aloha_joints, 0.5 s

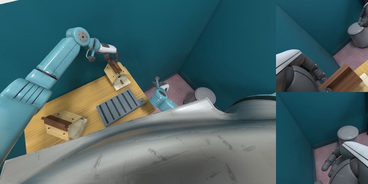R joints -11 14 -26 113 -41 -77 159, 391 -248 82, 82 9 -56, -13 -93 -35, 13, tips 17 27 106, 18 67 108, 6 44 74. L joints 62 11 -58 64 72 -65 -34, 544 0 197, 0 -1 -100, -30 95 -1, 7, tips 15 -35 124, 20 -56 125, 4 -57 125. Torso joints 418. Base. Camera 95 -18 653, 42 -13 -90, -29 -96 0
[1.085, 0.192, -1.006, 1.120, 1.251, -1.136, -0.596, 0.07, 0.015, -0.035, 0.124, 0.020, -0.056, 0.125, 0.004, -0.057, 0.125, -0.196, 0.237, -0.462, 1.975, -0.717, -1.350, 2.768, 0.14, 0.017, 0.027, 0.106, 0.018, 0.067, 0.108, 0.006, 0.044, 0.074, 0.418, 0.000, 0.000, 0.000]

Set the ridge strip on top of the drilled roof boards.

[1.074, 0.188, -1.007, 1.105, 1.245, -1.116, -0.609, 0.00, 0.016, -0.049, 0.119, 0.020, -0.046, 0.121, 0.004, -0.052, 0.123, -0.196, 0.238, -0.462, 1.975, -0.716, -1.349, 2.768, 0.14, 0.017, 0.027, 0.106, 0.018, 0.066, 0.108, 0.006, 0.044, 0.074, 0.418, 0.000, 0.000, 0.000]
